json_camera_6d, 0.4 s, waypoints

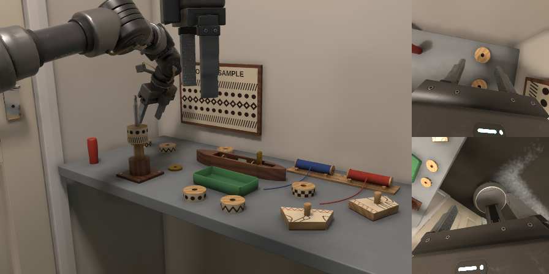R -11 -74 548, 2 97 25, 24 24 -94, 110. L -180 -64 1292, -36 76 54, 67 -19 71, 66. Base. Camera 366, -2 -97 -25
{"right": {"position": [-0.011, -0.074, 0.548], "rotation": [0.969, -0.081, 0.232, 0.245, 0.240, -0.939], "gripper": 0.110}, "left": {"position": [-0.180, -0.064, 1.292], "rotation": [-0.649, -0.620, 0.441, 0.672, -0.195, 0.715], "gripper": 0.066}, "base": [0.000, 0.000, 0.000]}

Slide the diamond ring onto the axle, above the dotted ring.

{"right": {"position": [-0.011, -0.074, 0.548], "rotation": [0.969, -0.081, 0.232, 0.245, 0.239, -0.940], "gripper": 0.110}, "left": {"position": [-0.179, -0.043, 1.311], "rotation": [-0.691, -0.603, 0.399, 0.620, -0.210, 0.756], "gripper": 0.066}, "base": [0.000, 0.000, 0.001]}
